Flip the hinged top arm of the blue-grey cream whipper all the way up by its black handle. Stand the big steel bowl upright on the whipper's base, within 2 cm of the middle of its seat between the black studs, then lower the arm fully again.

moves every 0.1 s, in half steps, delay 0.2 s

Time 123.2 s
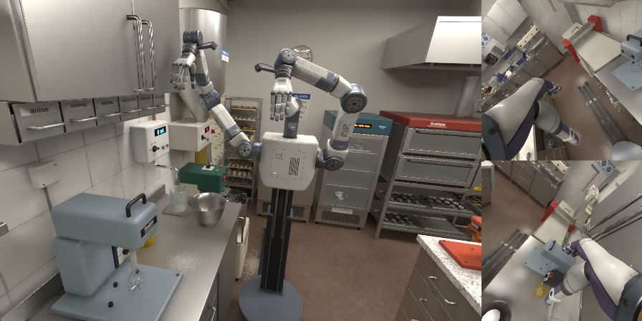C519 R443506506500600500481500402096t515488623i521606624m504606625r487607622l472604602e456524575 L532527472500600500519500598096t515512623i521394624m504394625r487393622l472396602e614509498

hold
Lt507496501i500497499m500499500
Lt537473501i501491496m500491499r500496499
Lt557443487i503475486m500478495r498487495l497496497
Lt549419466i505470479m500462483r496472485l494491493
Lt509414453i504473478m500465479r496470480l490484486
Lt485440464l491484485
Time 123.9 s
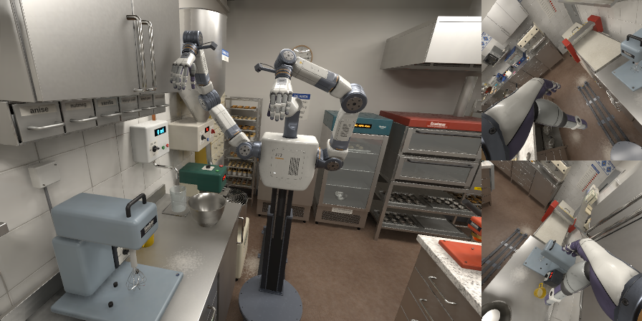C519 R443506506500600500481500402096t515488623i521606624m504606625r487607622l472604602e456524575 L532527472500600500518500598073t574458611i524372613m504369619r485378616l469393601e614509498

Li501495495l495493493
R500500500 Lt489491496i501499499m501499499l498497497
Li499518510m501511509r500504503l499498497
Lt502502502i498541510m501536516r501523513l501508505
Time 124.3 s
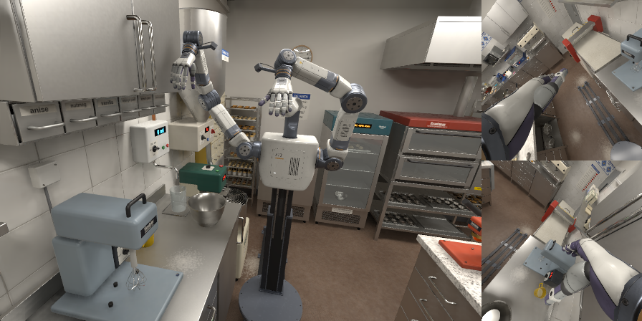C519 R443506506500600500481500402096t515488623i521606624m504606625r487607622l472604602e456524575 L532527472500600500518500598030t561399576i526361603m504348603r483358600l462381591e614509498

Lt501503503i497551501m500555510r503546512l504529510
Lt507506503i498536492m500549497r503547503l506544504
Lt504504501m500529492r502535494l505536495
Lt503503501i500505497r501517495
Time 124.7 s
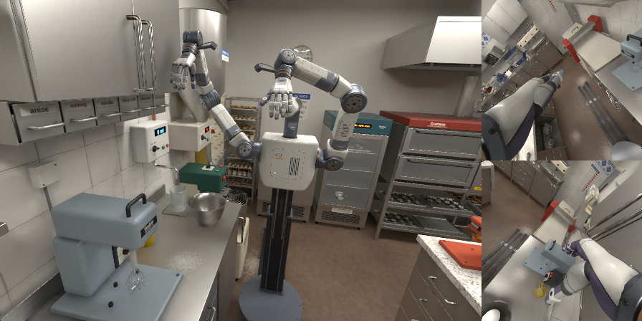C519 R443506506500600500481500402096t515488623i521606624m504606625r487607622l472604602e456524575 L532527472500600500519500598000t561401578i523410611m505396619r485395614l465402600e614509498

Li500502498m500504498r500508497
Rt500501500i500499500m500499500r500499500l500499500 Li500501499r500504498l500503497
R504504500t500512501i500488501m500488500r500488500l500491505 L504506495497500501500m500501500r500502498l500502498
R510508497500498500500t500512501i500486501l500492504 L510514487495502502500
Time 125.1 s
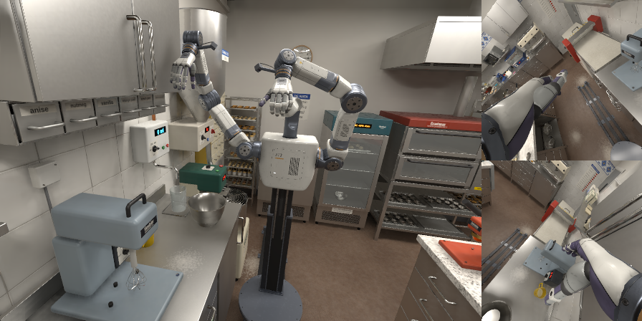C519 R443506506500600500481500402096t515488623i521605624m504606625r487606622l472604602e456524575 L532527472500600500519500598000t564404580i523420605m505415611r487421607l468430592e614509498

R517514496498496499500t500514501i500487500m500488500r500489500 L520526476490502504500
R525520493498496499500t500513500i500488500m500488500r500488500l501489503 L529536466485504505500
R532526491498494499500t500513500i500488500m500488500r500488500l500487502 L536546458481504505500
R534528490496494499500t500512500i500488500m500488500r500489500l500488501 L539552455478506506500
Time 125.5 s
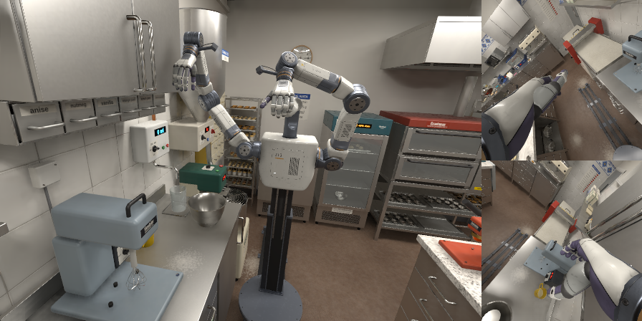C519 R444508506500600499483499401073t515503625i521589625m504592625r488593622l473593608e454526577 L534530469498600495519505598000t565405580i523420605m505416611r487422606l468431591e621510496

R533532492496492499500t500510500i500495500m500489500r500489500l499493499 L540554454477506508500
R531534493496492499500t500503500i500495500m500495500r500495500l500499499 L541556452477506508500e573520484
R531536493496492499500t500502500m500496500r500495500l500498500 L541556452477506508500e569522489
R529536492496492499500t500501500i500498500m500499500r500498500l500498500 L541556452475506507500
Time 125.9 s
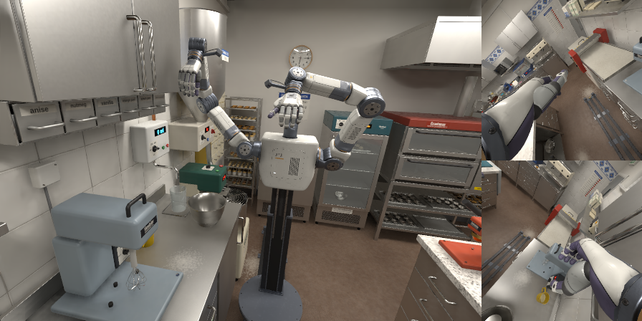C519 R451514504501600497488498401045t515517625i521577625m504577625r488578622l472579609e451530580 L542540460493598481523520595000t565405580i523420605m505416611r487422606l468431591e635514491

R529536492496492499500t501510498i500495499m500496499 L541556452475506507500
R529536492496492499500t500504500i500497500m500499500 L542554450477504508500
R529536492496492499500t500499500i500501500 L542556450478504506500
R527538491496492499500 L541556452478506506500
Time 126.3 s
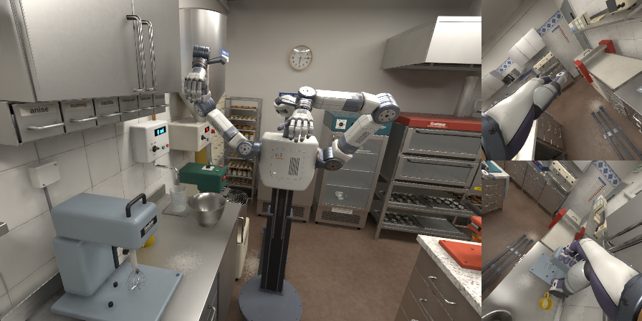C519 R458522502502600495494495400034t516523624i521572625m504574625r488575622l473577609e447536582 L551552448486592464525539589000t565405580i523420605m505416611r487422606l468431591e648520488

R526538493496492499500i500502500 L541556452477506508500
R524540494496492499500 L541556452477506508500e552546482
R524540494496492499500 L540556449475504507500
R524540494496490499500 L538556448475506507500
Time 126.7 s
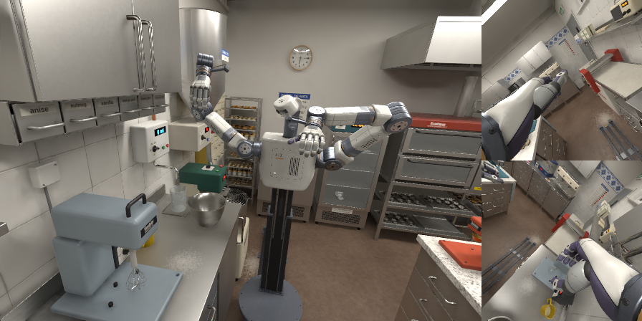C519 R463528501503600493498493400040t515519624i521574625m504574625r488575622l472577609e443541583 L558562439481586452526551582000t565405580i523420605m505416611r487422606l468431591e658529484

R524540494496490499500 L537554446477506508500
R524540494496490499500 L537554444478506506500
R524542494496492499500 L539554445478504506500
R521542496496492499500 L539554446477504508500e543574485
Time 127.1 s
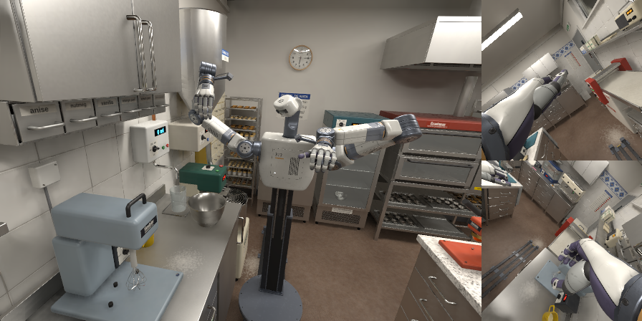C519 R468537500504599490505490401040t515519624i521574625m504574625r488575622l472577609e439548583 L566574427474575439526566570000t565405580i523420605m505416611r487422606l468431591e668541479

R520542497496490499500 L540554449475506507500e542576491
R520542497496490499500 L541556452475506507500e541578495
R520542497494490498500 L538554459478506506500
R521542496494490498500 L534548468483504506500
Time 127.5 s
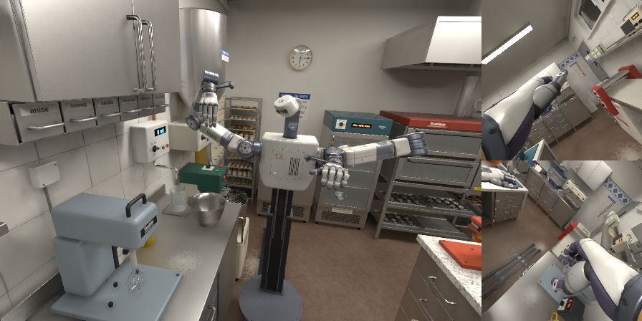C519 R472545499506599488511487401040t515519624i521574625m504574625r488575622l472577609e435556582 L572583418469565431525576560000t565405580i523420605m505416611r487422606l468431591e676556477

R519540497496490499500 L527536476485504505500
R514534497498492499500 L519524486490502504500
R511524500498496499500 L509514493493502501500
R506516500498498499500 L506508496
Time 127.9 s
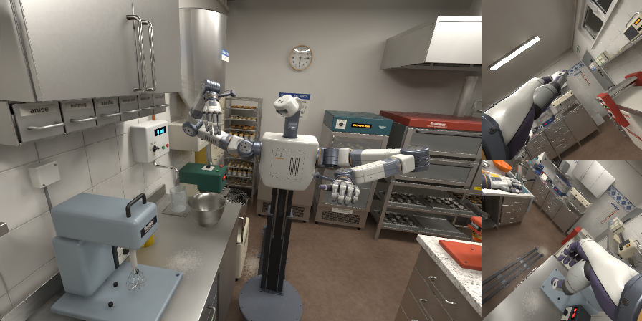C519 R476554498508599485518484403040t515519624i521574625m504574625r488575622l472577609e431564579 L579592411464554424523584549000t565405580i523420605m505416611r487422606l468431591e681567478

R504508501 L503502497497500501500
R502504501500498500500
L500500500
hold
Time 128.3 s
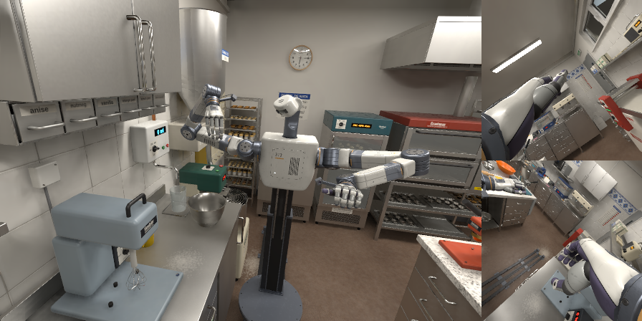C519 R477556498508598484519483403040t515519624i521574625m504574625r488575622l472577609e430567578 L580593411463553423523585548000t565405580i523420605m505416611r487422606l468431591e682569478

hold
hold
B502500495
B505500488
B508500479
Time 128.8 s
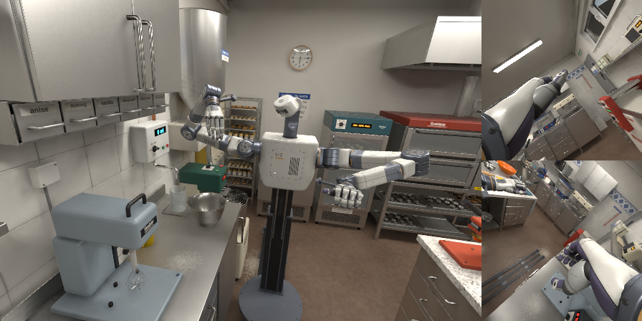C519 R477556499508598484518483403040t515519624i521574625m504574625r488575622l472577609e430567578 L578593410463553424523585547000t565405580i523420605m505416611r487422606l468431591e682569477

B511500471
B514501463
B518501455
B522502448
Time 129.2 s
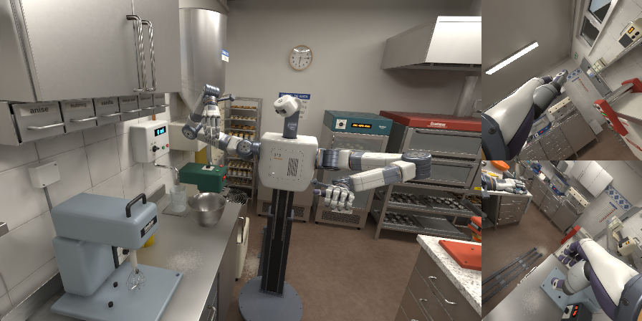C519 R471556502507598484510483402040t515519624i521574625m504574625r488575622l472577609e431567584 L564593405456553427527585545000t565405580i523420605m505416611r487422606l468431591e674569464

B525503442
B527504435
B529506430
B532509425
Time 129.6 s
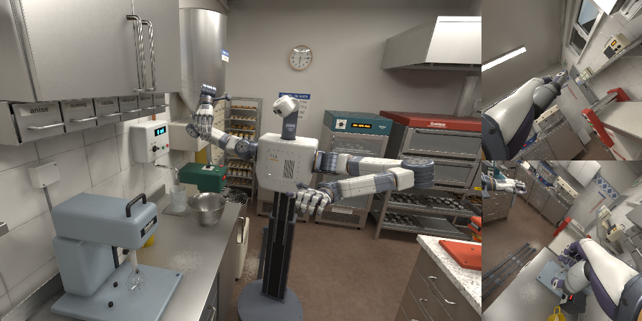C519 R461556509504598483492483402040t515519624i521574625m504574625r488575622l472577609e435567596 L536593397444553436535585540000t565405580i523420605m505416611r487422606l468431591e656569438

B535511420
R501500498 B536513417
B536516416
B535519415
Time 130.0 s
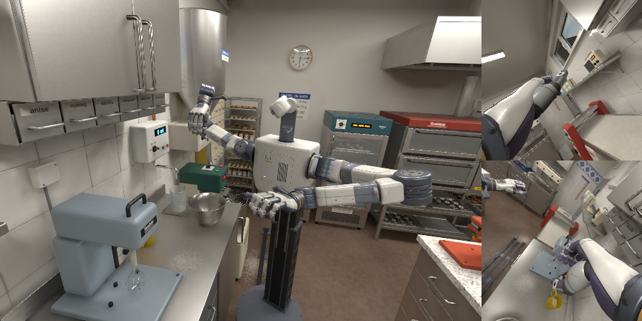C519 R453556518500598482473483405040t515519624i521574625m504574625r488575622l472577609e447567610 L505592393432553448542585532000t565405580i523420605m505416611r487422606l468431591e626569406

B535521413
B534523413
B532525413
B529526415
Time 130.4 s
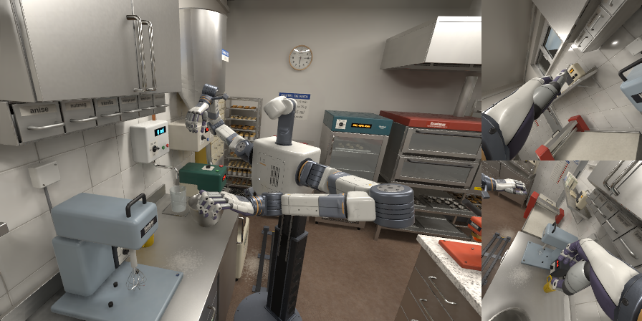C519 R450556530495598483448483416040t515519624i521574625m504574625r488575622l472577609e467567619 L465593396421553469549585519000t565405580i523420605m505416611r487422606l468431591e590569378

B526527417
B523527422
B521526425
B517525431
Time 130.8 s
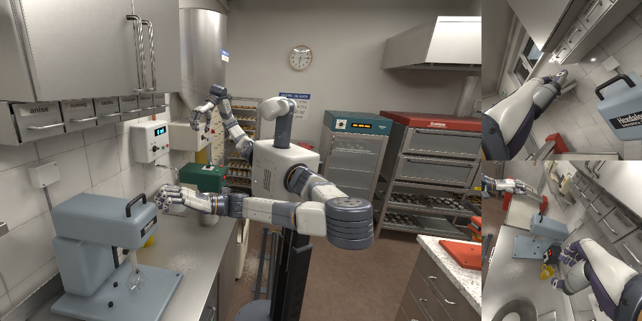C519 R454556539492598484430483431040t515519624i521574625m504574625r488575622l472577609e492567623 L437593406416553489552585507000t565405580i523420605m505416611r487422606l468431591e554569359

B514523436
B512521441
B509519448
B507517456
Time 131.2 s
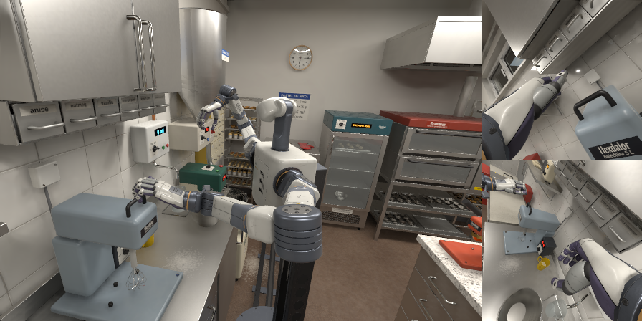C519 R461556547489598486418483445040t515519624i521574625m504574625r488575622l472577609e514567622 L421593418415553504553585498000t565405580i523420605m505416611r487422606l468431591e525569351

B506514463
B504510471
B502507480
B501504488
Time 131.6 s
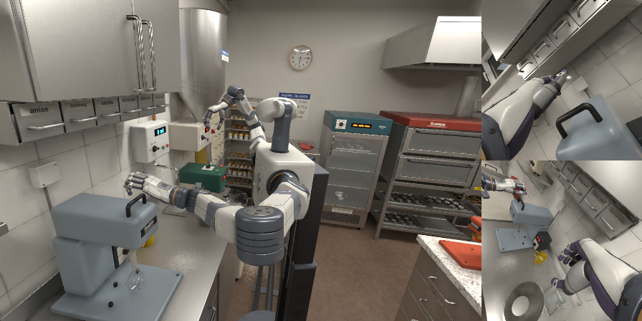C519 R466556549488598487414483452040t515519624i521574625m504574625r488575622l472577609e527567619 L414593425416553512552585493000t565405580i523420605m505416611r487422606l468431591e509569349

hold
hold
hold
hold
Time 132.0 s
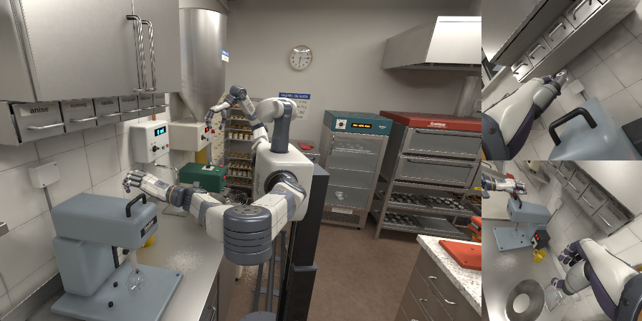C519 R467556551487598488413483454040t515519624i521574625m504574625r488575622l472577609e530567619 L413593428416553513552585492000t565405580i523420605m505416611r487422606l468431591e506569349

R500518506499496502500 L494508504
R502538516499492504500 L490516509500502500500
R501560524496486505500 L485524516
R497570529496484505500e380658487 L479528520500504500500
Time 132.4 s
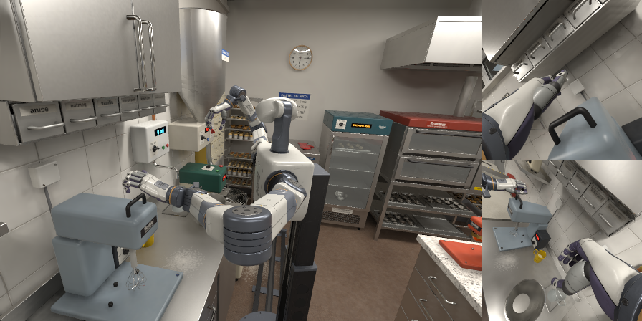C519 R468559552486598487414482452040t515519624i521574625m504574625r488575622l472577609e526574620 L412594428416553514552585492000t565405580i523420605m505416611r487422606l468431591e505570349

R496584533495482507500e392668463 L477534519
R500600539495480507500e434676450 L479542515
R505610541494476509500e480674442 L488544508500502500500
R508614544496476509500e527658444 L494540504
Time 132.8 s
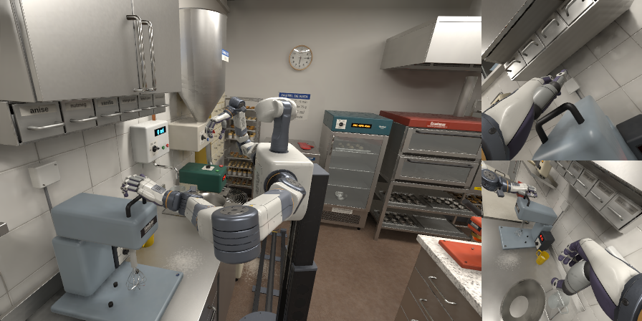C519 R467575558484597481421475443040t515519624i521574625m504574625r488575622l472577609e505608614 L408601432416553515552585491000t565405580i523420605m505416611r487422606l468431591e499572352

R507614546496476509500e560636446 L499530502i500513493m500514492r501514492l502511493
R507612546494476509500e584614447 L499520502
R505614547494474509500e600594449 L499512502i500512492m500514492r501513492l501510493
R504614545496474511500e610570456 Li499510491m500512490r500510490l501508492
